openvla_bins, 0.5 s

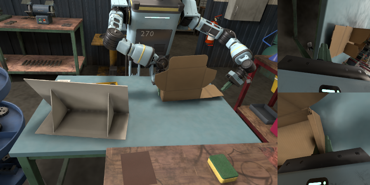R 142 7 1147, 4 91 42, -99 8 -9, 9. L 571 -21 1199, -65 71 28, -75 -53 -39, 0. Base. Camera 627, 6 -84 -53

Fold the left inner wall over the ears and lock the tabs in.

129 128 128 128 130 127 0 108 134 131 128 128 128 1 128 128 128
